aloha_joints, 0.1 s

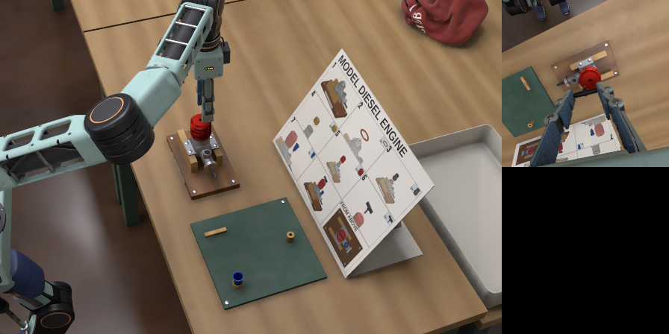R joints 19 64 86 84 116 -89 -119, 532 224 200, 1 0 -100, -5 100 0, 43. Torso joints 399. Base. Camera 366 -933 1382, 15 63 -76, 98 -18 5
[0.336, 1.118, 1.506, 1.465, 2.021, -1.560, -2.078, 0.31, 0.399, 0.000, 0.000, 0.000]

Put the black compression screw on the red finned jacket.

[0.317, 1.133, 1.519, 1.467, 2.014, -1.568, -2.187, 0.23, 0.399, 0.000, 0.000, 0.000]
